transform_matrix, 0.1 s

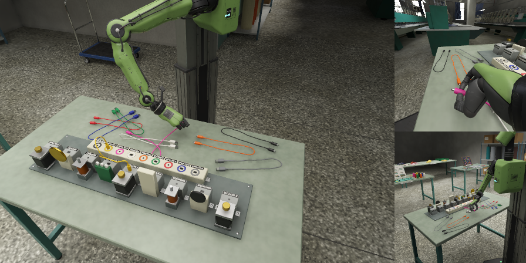R 200 -354 55, -1 54 -84, 100 5 2, 2, tips 18 34 106, 18 57 108, 7 44 64, -10 43 57. Base. Camera 926 -896 796, -57 49 -66, 66 75 -1
matrix: -0.056 0.998 -0.011 0.200 0.838 0.053 0.543 -0.354 0.543 0.021 -0.840 0.055; gripper: 0.002; thumb: 0.018 0.034 0.106; index: 0.018 0.057 0.108; middle: 0.007 0.044 0.064; ring: -0.010 0.043 0.057
base: 0.000 0.000 0.000

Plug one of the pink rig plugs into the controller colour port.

matrix: -0.243 0.969 0.035 0.239 0.792 0.178 0.584 -0.342 0.560 0.170 -0.811 0.087; gripper: 0.000; thumb: 0.019 0.042 0.102; index: 0.020 0.048 0.103; middle: 0.007 0.045 0.063; ring: -0.010 0.043 0.056
base: 0.000 0.000 0.001
